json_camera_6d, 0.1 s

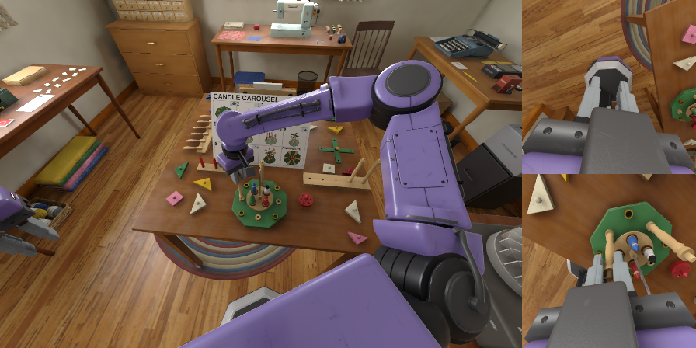R -74 12 621, -2 60 80, 78 -49 39, 16. L -440 133 371, 0 62 79, 61 -63 49, 27. Base. Camera 1425, 0 -61 -79
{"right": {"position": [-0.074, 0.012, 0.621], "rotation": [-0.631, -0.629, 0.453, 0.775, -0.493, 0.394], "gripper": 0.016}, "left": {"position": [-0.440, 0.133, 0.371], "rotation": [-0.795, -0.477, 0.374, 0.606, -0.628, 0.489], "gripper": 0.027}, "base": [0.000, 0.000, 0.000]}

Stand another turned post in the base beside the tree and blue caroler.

{"right": {"position": [-0.074, 0.012, 0.622], "rotation": [-0.631, -0.629, 0.453, 0.775, -0.493, 0.395], "gripper": 0.009}, "left": {"position": [-0.440, 0.133, 0.371], "rotation": [-0.795, -0.477, 0.374, 0.606, -0.627, 0.490], "gripper": 0.027}, "base": [0.000, 0.000, 0.000]}
